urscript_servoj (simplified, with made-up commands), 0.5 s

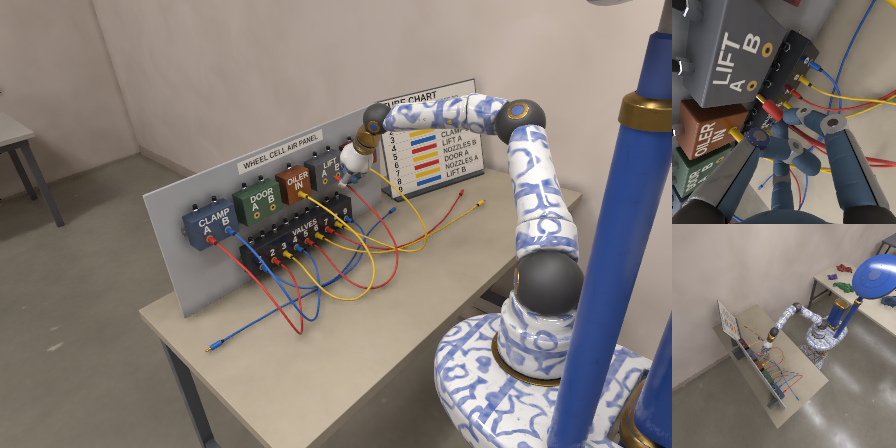R joints 57 55 75 83 113 -51 25, 699 -137 243, 56 0 -83, -83 1 -56, 14, tips 0 28 100, 12 1 143, -6 -1 141. Torso joints 576. Base. Camera -171 672 814, 65 -57 -51, -70 -71 -9
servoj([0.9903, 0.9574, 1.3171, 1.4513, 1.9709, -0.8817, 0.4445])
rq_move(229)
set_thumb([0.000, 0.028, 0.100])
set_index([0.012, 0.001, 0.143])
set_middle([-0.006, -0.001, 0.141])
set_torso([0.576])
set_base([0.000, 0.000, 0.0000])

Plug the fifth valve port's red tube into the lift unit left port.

servoj([0.8174, 1.0757, 1.3017, 1.1414, 2.0480, -1.0961, 0.1969])
rq_move(255)
set_index([-0.001, -0.001, 0.137])
set_middle([0.009, -0.001, 0.133])
set_base([0.000, 0.000, -0.0001])
